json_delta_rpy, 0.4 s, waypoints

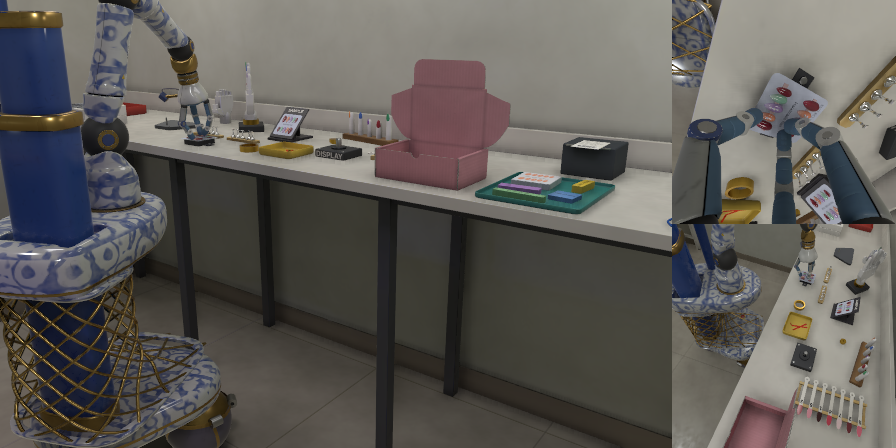R 470 -54 840, 18 -8 -98, 90 -39 20, 19, tips 0 -36 147, 8 4 147, -7 4 147. Base. Camera -1297 -922 1153, 92 24 -30, 24 -97 -1

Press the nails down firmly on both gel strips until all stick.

{"arm": {"position": {"x": 2.7, "y": -0.8, "z": -0.3}, "grip": 0.13, "thumb": {"thumb_x": 0.0, "thumb_y": 0.9, "thumb_z": -1.0}, "index": {"index_x": -0.4, "index_y": 0.0, "index_z": 0.1}, "middle": {"middle_x": 0.6, "middle_y": -0.2, "middle_z": -0.2}}}
